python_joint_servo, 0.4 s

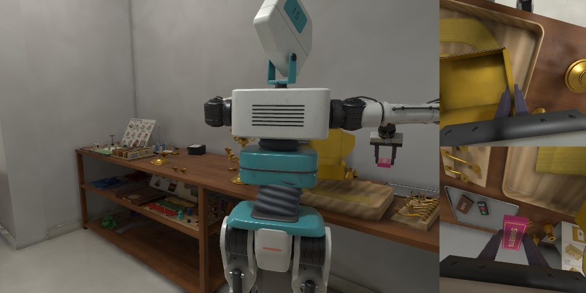R joints 105 83 -113 108 64 -59 50, 515 -483 168, 51 -16 -84, 29 96 0, 55. L joints 99 -5 -113 66 107 -72 63, 501 -60 125, 4 -1 -100, 6 100 0, 9. Torso joints 398. Base. Camera -1013 -67 483, 95 26 -17, 27 -96 0
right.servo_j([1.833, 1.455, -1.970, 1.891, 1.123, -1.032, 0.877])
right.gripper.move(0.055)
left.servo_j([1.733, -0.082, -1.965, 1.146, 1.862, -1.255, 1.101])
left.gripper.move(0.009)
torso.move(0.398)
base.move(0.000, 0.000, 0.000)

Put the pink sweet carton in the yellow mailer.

right.servo_j([1.876, 1.536, -1.880, 2.210, 1.127, -1.228, 0.979])
right.gripper.move(0.050)
left.servo_j([1.734, -0.080, -1.964, 1.151, 1.861, -1.252, 1.102])
left.gripper.move(0.000)
